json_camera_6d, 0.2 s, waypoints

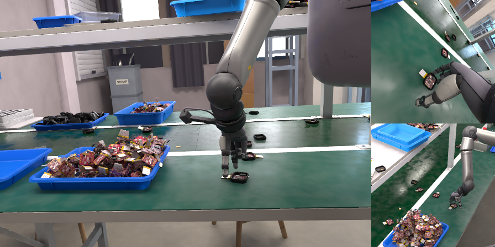R 105 103 677, 0 100 9, 42 -8 90, 49, tips 12 -3 104, 13 82 105, 5 36 62, -8 34 55. Camera 291, -7 -97 -22
{"arm": {"position": [0.105, 0.103, 0.677], "rotation": [-0.906, -0.033, 0.422, 0.423, -0.081, 0.902], "gripper": 0.049, "thumb": [0.012, -0.003, 0.104], "index": [0.013, 0.082, 0.105], "middle": [0.005, 0.036, 0.062], "ring": [-0.008, 0.034, 0.055]}}

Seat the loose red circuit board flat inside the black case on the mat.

{"arm": {"position": [0.108, 0.103, 0.657], "rotation": [-0.910, -0.032, 0.414, 0.414, 0.008, 0.910], "gripper": 0.050, "thumb": [0.012, -0.003, 0.104], "index": [0.013, 0.082, 0.105], "middle": [0.005, 0.036, 0.062], "ring": [-0.008, 0.034, 0.055]}}
